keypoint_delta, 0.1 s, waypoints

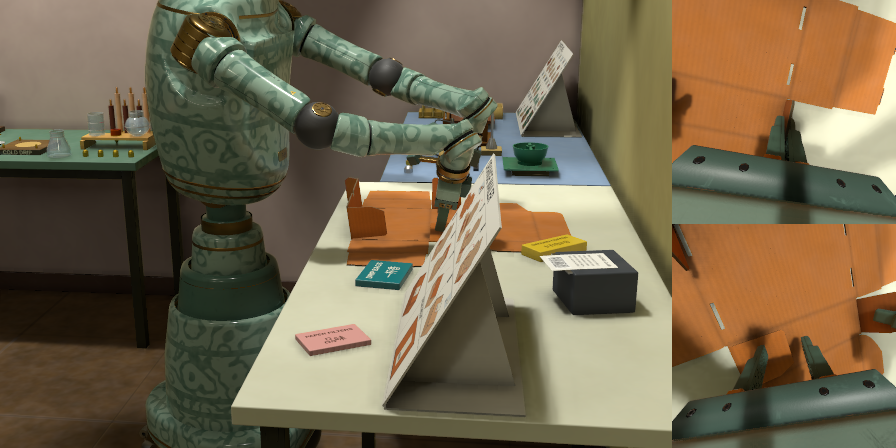R 218 573 1900, -11 90 43, 18 -41 90, 48. L 251 562 2081, -31 95 4, 12 0 99, 2. Base. Camera 610, -1 29 96, 100 2 0

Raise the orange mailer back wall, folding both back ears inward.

R500505502500500499500500499 L499500501502501494504501503 B500500500
